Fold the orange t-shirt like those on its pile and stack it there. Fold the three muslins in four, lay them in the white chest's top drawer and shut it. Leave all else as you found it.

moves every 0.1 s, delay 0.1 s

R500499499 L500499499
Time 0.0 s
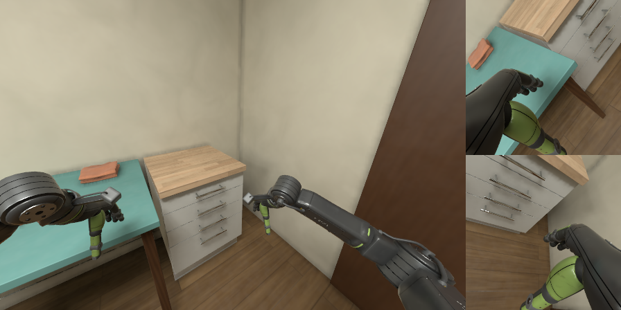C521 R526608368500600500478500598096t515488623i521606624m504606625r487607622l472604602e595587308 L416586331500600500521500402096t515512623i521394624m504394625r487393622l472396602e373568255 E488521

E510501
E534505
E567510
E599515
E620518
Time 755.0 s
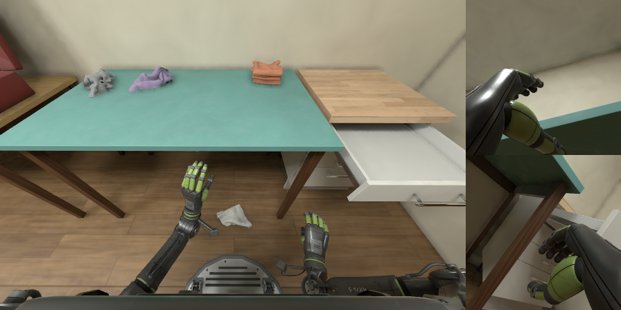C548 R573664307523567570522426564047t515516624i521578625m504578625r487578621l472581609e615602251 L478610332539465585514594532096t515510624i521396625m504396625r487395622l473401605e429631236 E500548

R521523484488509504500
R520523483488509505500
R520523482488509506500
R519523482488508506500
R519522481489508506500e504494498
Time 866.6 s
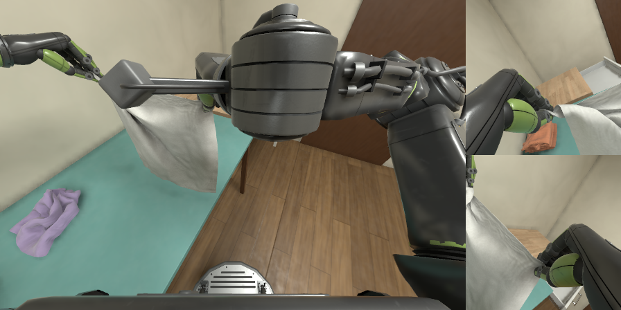C548 R485541323472585545482449584000t514541625i521551626m504552626r488547621l472549609e572532312 L410541359533585541471550418000t515458624i521449626m504451627r487453622l472451609e369551258 E500548

hold
hold
R502499498 L502498498
R503499498
L502498499
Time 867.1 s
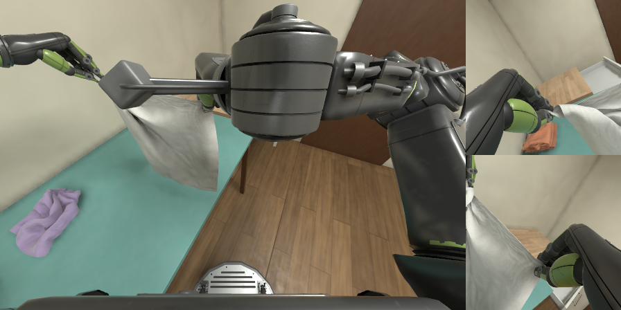C548 R485541323472585545481449584000t514541625i521551626m504552626r488547621l472549609e572532312 L410541359533585541471550418000t515458624i521449626m504451627r487453622l472451609e369551258 E500548

hold
hold
hold
hold
hold
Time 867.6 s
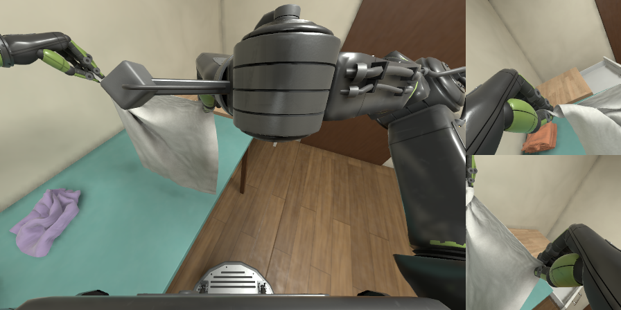C548 R486541323472585545481449584000t514541625i521551626m504552626r488547621l472549609e572532312 L410541359533585541471550418000t515458624i521449626m504451627r487453622l472451609e369551258 E500548

hold
hold
hold
hold
hold
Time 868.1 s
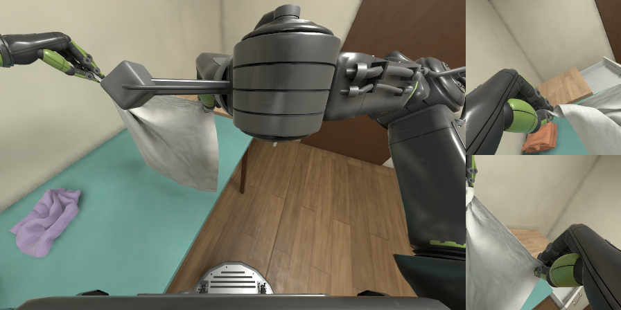C548 R486541323472585545481449584000t514541625i521551626m504552626r488547621l472549609e572532312 L410541359533585541471550418000t515458624i521449626m504451627r487453622l472451609e369551258 E500548

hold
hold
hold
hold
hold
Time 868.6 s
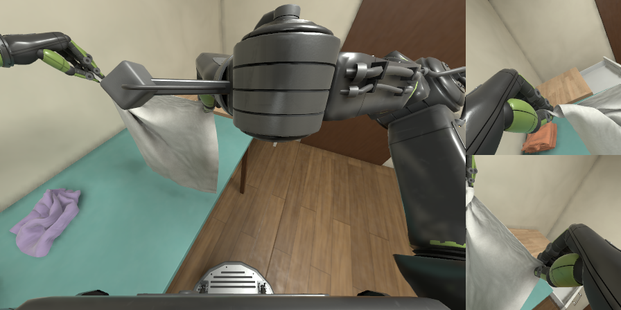C548 R486541323472585545481449584000t514541625i521551626m504552626r488547621l472549609e572532312 L410541359533585541471550418000t515458624i521449626m504451627r487453622l472451609e369551258 E500548

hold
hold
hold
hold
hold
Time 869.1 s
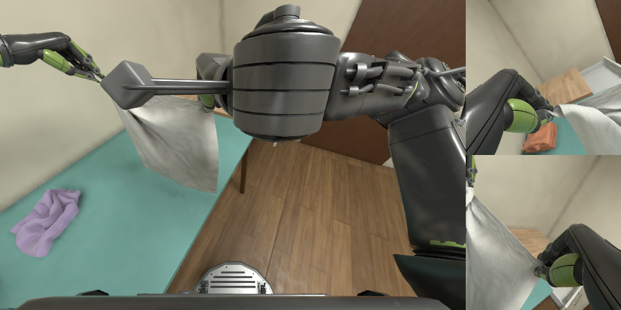C548 R486541323472585545481449584000t514541625i521551626m504552626r488547621l472549609e572532312 L410541359533585541471550418000t515458624i521449626m504451627r487453622l472451609e369551258 E500548

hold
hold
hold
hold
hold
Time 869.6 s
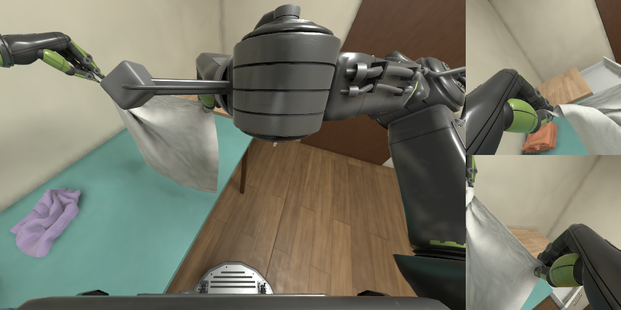C548 R486541323472585545481449584000t514541625i521551626m504552626r488547621l472549609e572532312 L410541359533585541471550418000t515458624i521449626m504451627r487453622l472451609e369551258 E500548

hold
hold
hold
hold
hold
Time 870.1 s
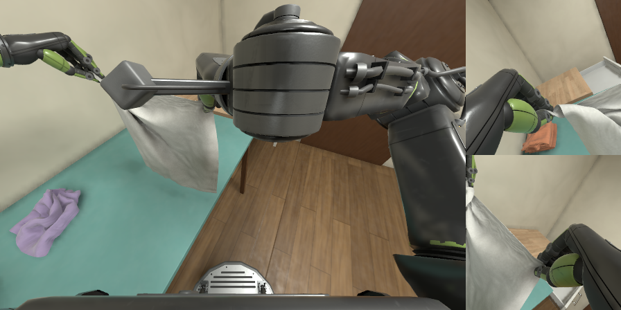C548 R486541323472585545481449584000t514541625i521551626m504552626r488547621l472549609e572532312 L410541359533585541471550418000t515458624i521449626m504451627r487453622l472451609e369551258 E500548

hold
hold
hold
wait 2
R501502499e500503500 L501501499e500502500
R501509499e500510500 L501508499e500509500
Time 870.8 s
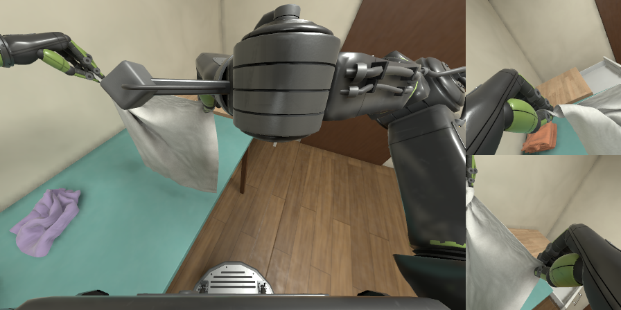C548 R486541323472585545481449584000t514541625i521551626m504552626r488547621l472549609e572532312 L410541359533585541471550418000t515458624i521449626m504451627r487453622l472451609e369551258 E500548

R502516498e499518500 L501516498e500518500
R502521498e499522500 L501521498e500523500
R501522498e499522500 L501521499e500522500
R501518499e499520500 L501518499e500521501
R502510499e499513500 L501510499e500514501
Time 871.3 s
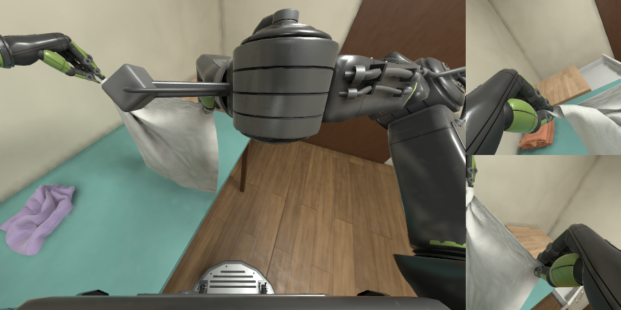C548 R486542323472585545482449584000t514541625i521551626m504552626r488547621l472549609e572532312 L411541359533585541471550418000t515458624i521449626m504451627r487453622l472451609e369550258 E500548

hold
hold
hold
R501500499
hold
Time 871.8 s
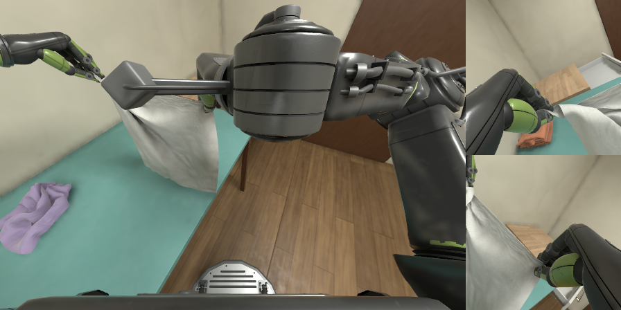C548 R486541323472585545481449584000t514541625i521551626m504552626r488547621l472549609e572532312 L410541359533585541471550418000t515458624i521449626m504451627r487453622l472451609e369550258 E500548

hold
R503501500 L503501501
R506505504 L505505504501500500500
R509509508501500500500 L508510508502500500500
R512513511502500500500 L511513511502500500500
R513514513502500500500 L512514512502500499500
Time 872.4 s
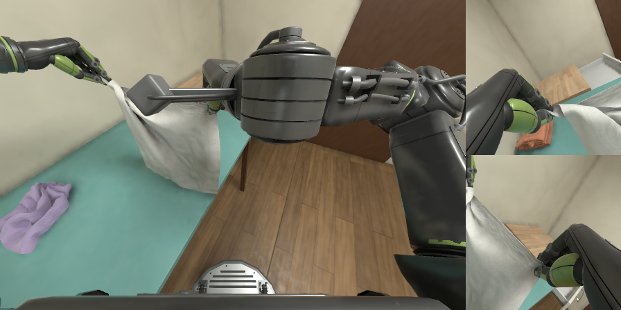C548 R488545326472584546481449584000t514541625i521551626m504552626r488547621l472549609e575535312 L413544362533585542471551419000t515458624i521449626m504451627r487453622l472451609e369551259 E500548

R513514514502500500500 L511514512502500499500
R511514513503499501500 L509515512502500499500
R510515513 L509515513503500499500
R510515514502500501500 L509515514503499500500
R510515514503500501500 L509515514503499500500
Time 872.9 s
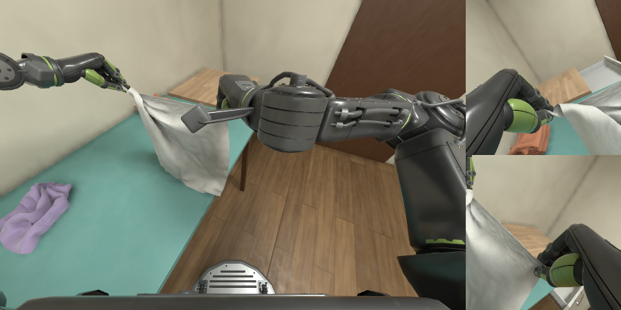C548 R493553335471582549481445582000t514541625i521551626m504552626r488547621l472549609e584544311 L418553370534582545472555421000t515458624i521449626m504451627r487453622l472451609e370554262 E500548

R510515514503500500500 L509515514503500499500
R510515514502500500500 L509515514502500499500
R509515514502500501500e512512494 L508514514502499499500
R509515514503500501500e513511494 L508515515502499499500
R509515515503500501500 L508514515503500500500e505505511
